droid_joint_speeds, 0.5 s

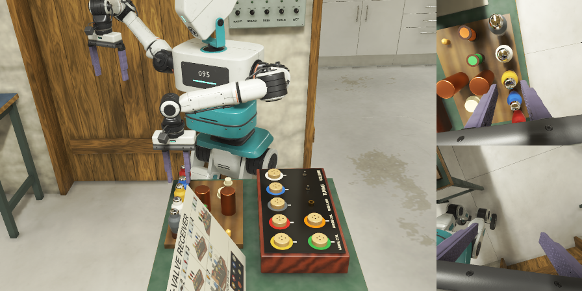R joints 24 127 10 118 -42 102 -151, 254 -359 1146, 0 0 -100, 0 -100 0, 128. L joints 110 23 -108 87 -71 82 -97, 495 100 943, 0 1 -100, 40 -92 -1, 48. Torso joints 325. Base. Camera 1426 815 1724, -74 -45 -50, -49 87 -5

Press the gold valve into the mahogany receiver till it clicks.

[0.00, 0.00, 0.00, 0.00, 0.00, 0.00, 0.00, 0.00, 0.02, -0.03, -0.15, 0.02, 0.03, -0.15, 1.12, 0.62, -0.001, 0.000, 0.000, 0.000]
